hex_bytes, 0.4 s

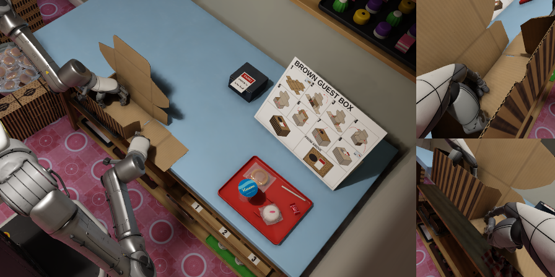R -157 1412 758, -11 96 24, 27 -21 94, 0, tips 27 86 101, 31 117 132, 6 43 71, -11 41 64. L -263 1395 958, 3 100 -4, -94 1 -34, 55, tips 13 -15 134, 25 -86 135, 6 -86 135, -11 -86 131. Base. Camera 2213, 7 86 50, 100 -8 0

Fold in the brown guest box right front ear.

8758D97FC931857625FFF8008008007FC80C7FD8008008008008008008008008008008008007858008008008008008008007F4809800800800800800800
